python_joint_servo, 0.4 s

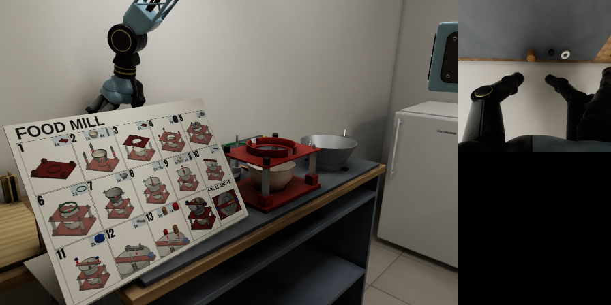R joints 5 64 12 72 -28 30 -52, 963 7 152, 29 -5 -95, 30 95 4, 42, tips 0 -34 176, 30 125 157, 0 31 178, -30 122 159. Torso joints 687. Base. Camera 175 722 393, 47 -83 -29, -87 -50 0
arm.servo_j([0.096, 1.119, 0.216, 1.251, -0.491, 0.526, -0.899])
arm.gripper.move(0.042)
arm.move_thumb(0.000, -0.034, 0.176)
arm.move_index(0.030, 0.125, 0.157)
arm.move_middle(0.000, 0.031, 0.178)
arm.move_ring(-0.030, 0.122, 0.159)
torso.move(0.687)
base.move(0.000, 0.000, 0.000)

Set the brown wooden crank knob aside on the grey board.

arm.servo_j([0.107, 1.215, 0.217, 1.194, -0.514, 0.462, -0.942])
arm.move_middle(0.000, 0.032, 0.179)
arm.move_ring(-0.030, 0.125, 0.156)
